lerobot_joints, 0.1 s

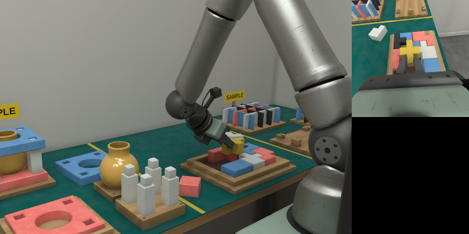R joints -1 28 9 128 -67 63 -27, 428 -115 89, 0 -79 -62, -100 0 0, 19. Torso joints 470. Base. Camera -258 638 440, 75 -61 -27, -63 -78 2
{"j1.pos": -1.4, "j2.pos": 28.0, "j3.pos": 8.5, "j4.pos": 127.9, "j5.pos": -67.1, "j6.pos": 62.6, "j7.pos": -26.7, "grip.pos": 17, "t1.pos": 469.8, "forward.pos": 0.0, "left.pos": 0.0, "turn_left.pos": 0.0}

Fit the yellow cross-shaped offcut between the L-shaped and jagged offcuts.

{"j1.pos": -1.5, "j2.pos": 28.5, "j3.pos": 8.4, "j4.pos": 127.9, "j5.pos": -67.5, "j6.pos": 62.4, "j7.pos": -26.1, "grip.pos": 16, "t1.pos": 469.8, "forward.pos": 0.0, "left.pos": -0.2, "turn_left.pos": 0.0}
